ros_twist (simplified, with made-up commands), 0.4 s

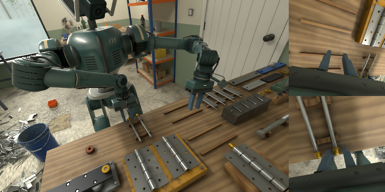R 296 23 25, 14 0 -99, 1 -100 0, 31. L 467 289 111, 9 -25 -96, -1 -97 25, 32. Base. Camera 820 -66 509, -77 28 -57, 41 91 -10

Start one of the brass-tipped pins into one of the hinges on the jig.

right_twist: {linear: {x: -0.002, y: 0.000, z: -0.013}, angular: {x: -0.01, y: -0.01, z: 0.00}}
right_gripper: {position: 0.031}
left_twist: {linear: {x: 0.000, y: 0.000, z: 0.000}, angular: {x: 0.00, y: 0.00, z: 0.00}}
left_gripper: {position: 0.032}
cmd_vel: {linear: {x: 0.000, y: 0.000}, angular: {z: 0.000}}
